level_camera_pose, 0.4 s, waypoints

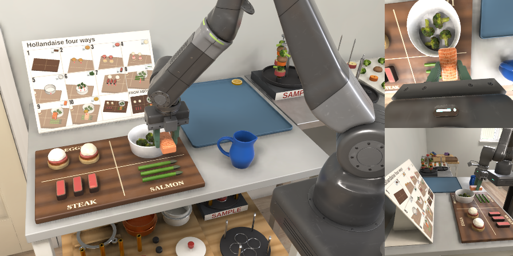R -58 604 843, -5 99 15, 94 -1 33, 40. Base. Camera 696, 1 55 83, 100 -3 0
R485651461495599515594499533040 B500500500

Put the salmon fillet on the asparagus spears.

R483660449495599515594500533039
